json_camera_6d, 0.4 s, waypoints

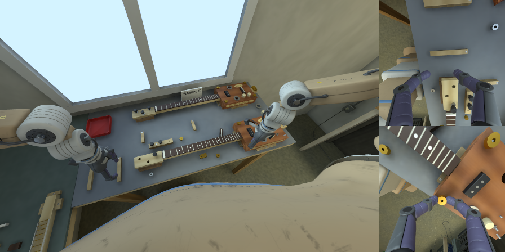R 311 86 631, 0 54 84, 64 -64 42, 13, tips 0 -15 145, 0 15 146. L -312 175 534, 0 54 84, -25 -82 52, 47, tips 0 32 146, 0 -32 146. Base. Head -14 57. Camera 646, 0 -54 -84
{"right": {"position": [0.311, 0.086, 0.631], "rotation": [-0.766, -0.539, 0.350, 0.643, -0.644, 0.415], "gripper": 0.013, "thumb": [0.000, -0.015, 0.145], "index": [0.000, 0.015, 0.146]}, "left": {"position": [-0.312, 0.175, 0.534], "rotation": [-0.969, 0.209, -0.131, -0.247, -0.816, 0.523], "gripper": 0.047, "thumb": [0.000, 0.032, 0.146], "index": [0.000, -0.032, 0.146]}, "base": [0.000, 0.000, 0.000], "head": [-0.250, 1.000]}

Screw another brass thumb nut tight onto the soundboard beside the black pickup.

{"right": {"position": [0.312, 0.086, 0.631], "rotation": [-0.430, -0.762, 0.485, 0.903, -0.362, 0.232], "gripper": 0.000, "thumb": [0.000, -0.003, 0.140], "index": [0.000, -0.004, 0.138]}, "left": {"position": [-0.312, 0.175, 0.534], "rotation": [-0.969, 0.209, -0.131, -0.247, -0.816, 0.523], "gripper": 0.047, "thumb": [0.000, 0.032, 0.145], "index": [0.000, -0.032, 0.146]}, "base": [0.000, 0.000, 0.000], "head": [-0.249, 1.000]}
